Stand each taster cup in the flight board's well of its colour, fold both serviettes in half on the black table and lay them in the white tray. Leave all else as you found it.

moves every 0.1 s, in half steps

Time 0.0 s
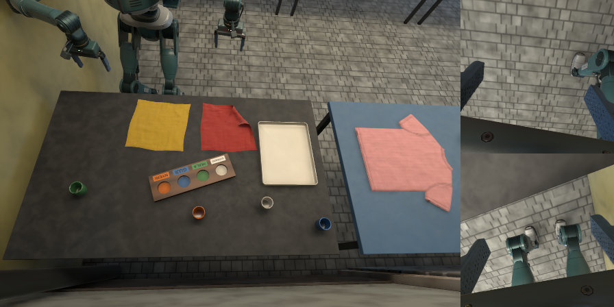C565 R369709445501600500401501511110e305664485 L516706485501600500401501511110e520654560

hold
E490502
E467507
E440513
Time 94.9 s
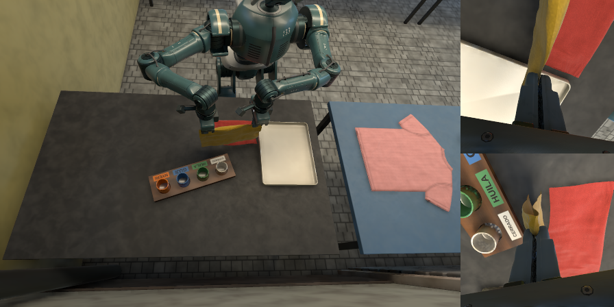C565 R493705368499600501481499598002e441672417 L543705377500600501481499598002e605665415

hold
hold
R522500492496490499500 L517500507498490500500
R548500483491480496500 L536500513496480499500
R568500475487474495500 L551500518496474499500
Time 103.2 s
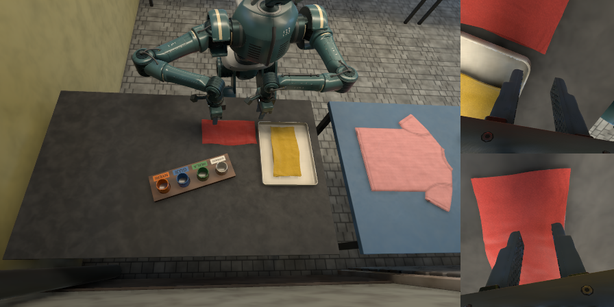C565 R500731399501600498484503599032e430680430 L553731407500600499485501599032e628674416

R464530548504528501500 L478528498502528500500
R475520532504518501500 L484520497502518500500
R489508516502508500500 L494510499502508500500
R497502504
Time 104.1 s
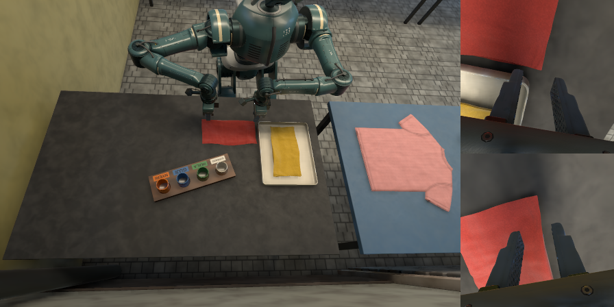C565 R494736406500600500499500600032e426679439 L549736406500600500499500600032e624678415

R496534497502506500500 L474534499498500500500e470512496
R496534497 L476536499e474512497
R498534498500502500500 L484534499e480514498
R498530500 L494530501e490518500
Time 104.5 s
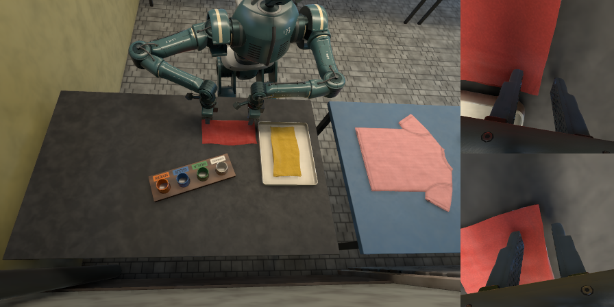C565 R494744405500600501502499600032e426681439 L545744406500600500499500600032e618681414

R500516500 L498516500e498506500
Re500498498 Le502500500
R500500500
hold
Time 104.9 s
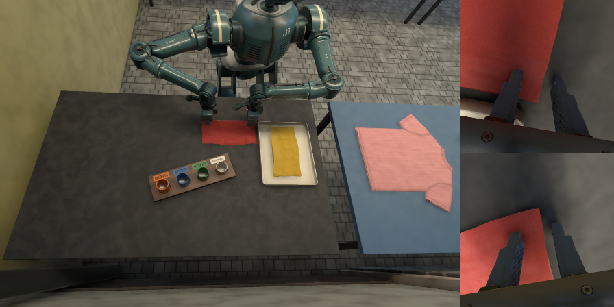C565 R494745405500600500503500600032e426681438 L544746406500600499499501600032e618681414

hold
L500502500
R500506500 L500508500502498500500
R500512500 L502514500
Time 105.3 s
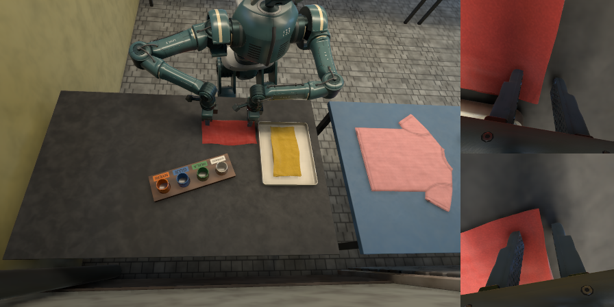C565 R494746405500600500503500600032e426681438 L544747406500600500498500600032e618682415

R500514498 L502514500
R502508498 L502512500
R500508498
R500508500
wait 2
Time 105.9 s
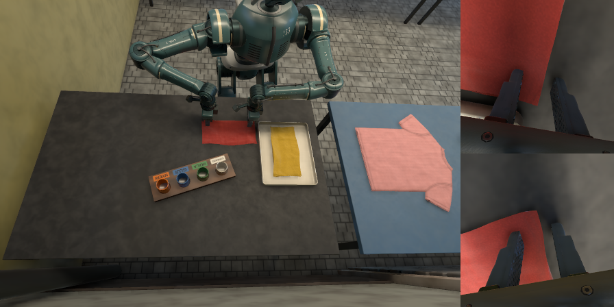C565 R494747405500600499503501600032e426681438 L544747406500600499498501600032e618683415

R500508500502500500496 L500512500502500498496
L500510500
R500506500 L502508502504500501496
R500506502502500498496
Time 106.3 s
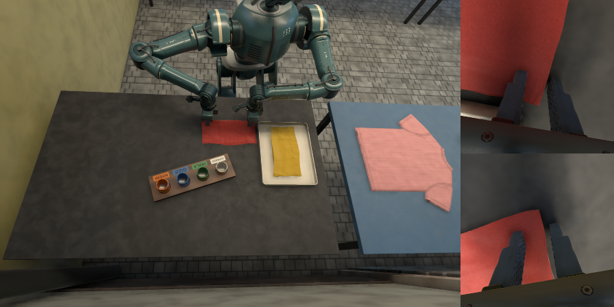C565 R494747405499600499503501600028e427681438 L544747406500600499498501600024e618682415

L501508504502500500496
R500506502502500500496 L501508504502500498500
L501508504502500498496
R500506502502500500496
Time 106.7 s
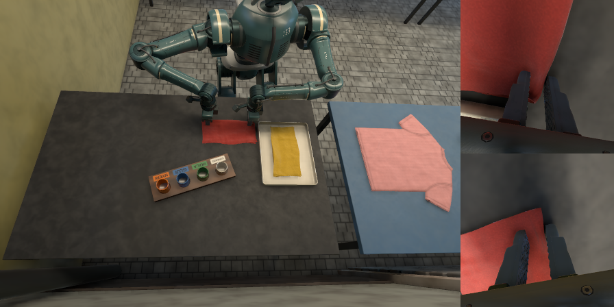C565 R494747405500600499503501600020e426681438 L544747406500600499498501600017e618682415

L500510502502500500496
R499508504502500498496 L500508502
L500508500502500500496
R499508504504500501497
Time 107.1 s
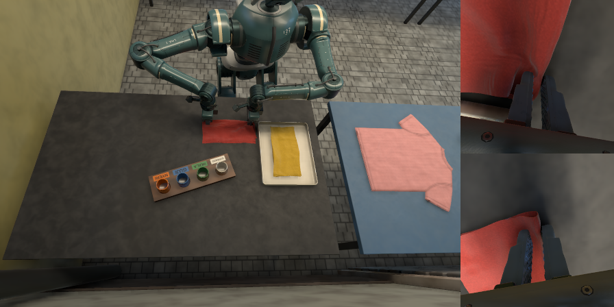C565 R494747405500600499503501600013e426681438 L544747406500600500498500600010e618683415

L500508498502500498497
R500508502502500500497
L500510498500500500500
R497506504502500500497 L500508498
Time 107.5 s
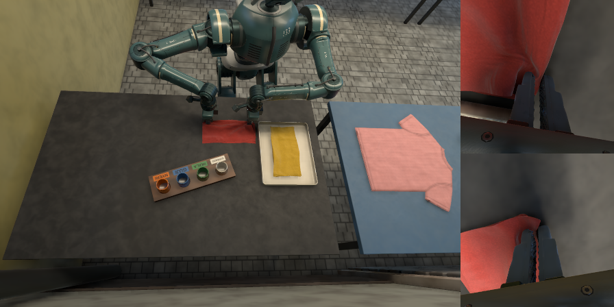C565 R494747405500600499503501600005e427681438 L544747407500600500498500600008e618683415

L500508498500500500497
R498508502
hold
hold
R498488498504496501506 L502488490
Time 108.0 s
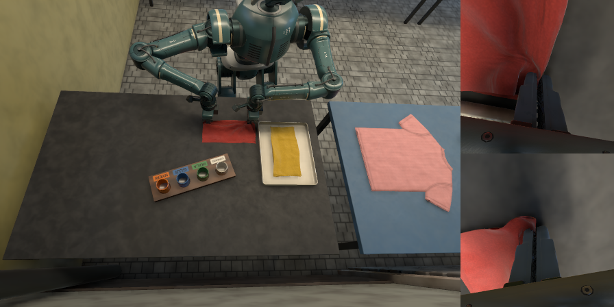C565 R494747405500600499503501600002e427681438 L544747407500600500498500600003e618683415

R498466491504494501500 L501466484500498500500
R500446482502492500500 L502448480500498500497
R500436480502492500500 L502436480
R499430473 L503428474498498500500
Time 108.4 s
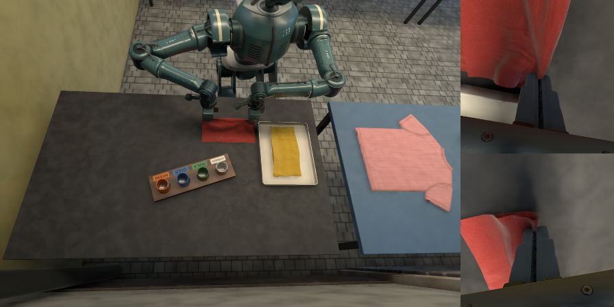C565 R494737402500600501497499600002e427680437 L544737403500600500497500600001e618678414

R499424465 L503424466498498500506
R499420463 L503422464500500500500
R501420464 L503420464e493452503
R501422464e516480470 L503420464e495466503
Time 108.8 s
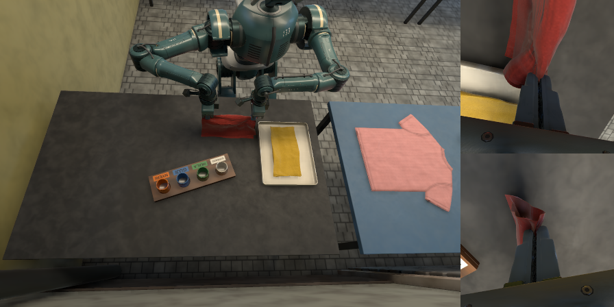C565 R494720394500600501497499600002e430677432 L545721396500600500496500600001e617669415

R501426465 L501422465e485458503
R500436469 L502436470
R498450477 L501450476
R499472485 L501474486
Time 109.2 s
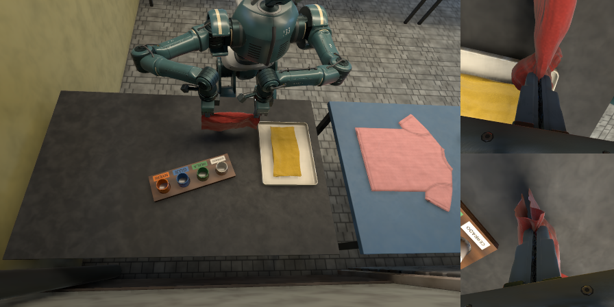C565 R494706388500600502497498600002e433673426 L545706389500600500496500600001e614662415

L501492496
hold
hold
hold
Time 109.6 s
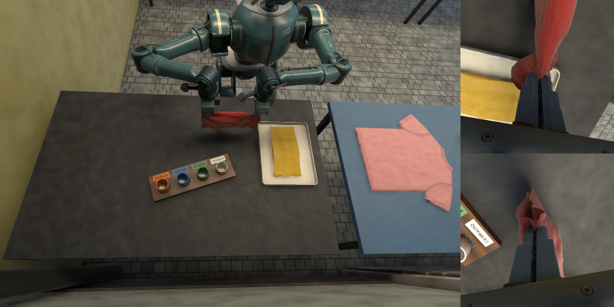C565 R495705388500600501497499600002e433673426 L545705389500600500496500600001e614661415

hold
hold
hold
hold
